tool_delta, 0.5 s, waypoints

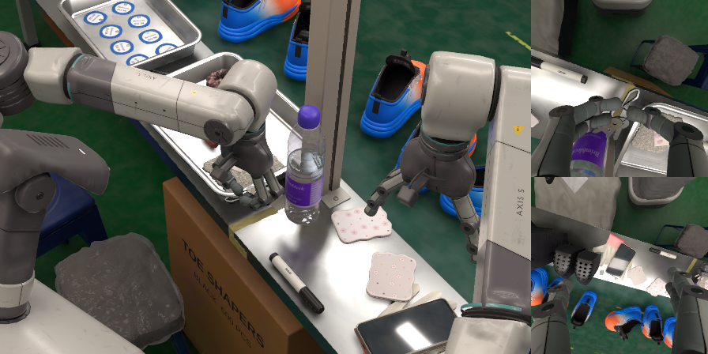R 224 871 757, 0 100 0, -81 0 59, 126, tips 0 -75 146, 12 74 147, -12 74 147. L -13 1091 1007, 0 100 0, -79 0 62, 11, tips 0 17 130, 12 -5 131, -12 -17 131. Camera 1182, 1 72 70, 100 -2 0

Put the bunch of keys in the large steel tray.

R500500500500500500500 L432578498499500479489t500497499i500500500m500506497
